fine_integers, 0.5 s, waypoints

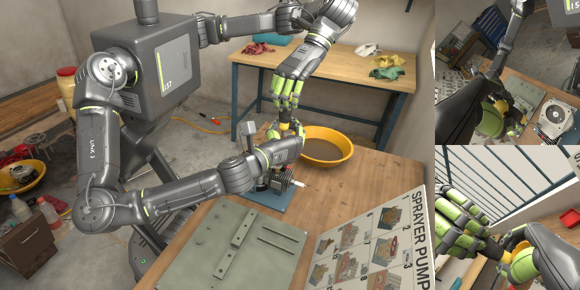R 460 -32 1086, -32 95 -3, 95 32 -1, 17, tips 19 27 124, 30 58 124, 10 59 124, -10 43 56, -22 42 51. L 451 -29 1153, -1 -2 -100, 44 90 -2, 24, tips 15 -30 124, 25 -65 125, 3 -73 126, -13 -63 121, -28 -64 109. Base. Camera 604 -639 1476, -40 70 -60, 87 48 -2
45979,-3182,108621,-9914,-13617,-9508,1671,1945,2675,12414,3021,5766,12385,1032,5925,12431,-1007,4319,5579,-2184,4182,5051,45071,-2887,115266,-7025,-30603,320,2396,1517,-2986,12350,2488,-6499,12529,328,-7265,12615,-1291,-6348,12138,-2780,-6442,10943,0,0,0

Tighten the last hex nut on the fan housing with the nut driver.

45880,-3150,108510,-9915,-13668,-9493,203,2353,6869,10415,1957,3874,11579,531,4220,11530,-1020,4344,5567,-2143,4183,5042,45209,-2785,114969,-5151,-31025,151,4249,1453,-1793,12365,2125,-7547,12506,387,-7528,12542,-1299,-7587,12145,-2785,-7782,10952,8,-2,-3
